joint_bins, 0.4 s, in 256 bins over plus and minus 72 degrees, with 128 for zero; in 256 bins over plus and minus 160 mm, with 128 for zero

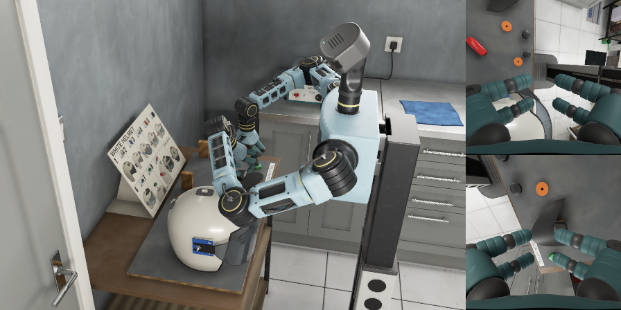R joints 90 71 -108 119 82 -76 62, 392 -290 164, -4 -1 -100, 97 -24 -3, 25, tips 19 -20 109, 19 20 109, -19 20 109, -19 -20 109. L joints 58 9 -61 92 -95 99 -99, 359 -82 248, -37 -32 -87, -92 -3 40, 24, tips 19 20 109, 19 -20 109, -19 -20 109, -19 20 109. Torso joints 832. Base. Camera 97 1342 1189, 18 -84 -52, -98 -22 1

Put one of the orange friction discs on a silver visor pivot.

127 131 128 127 127 131 124 56 128 128 128 128 128 128 128 128 128 128 128 128 131 115 100 115 106 117 90 54 128 128 128 128 128 128 128 128 128 128 128 128 128 128 128 128
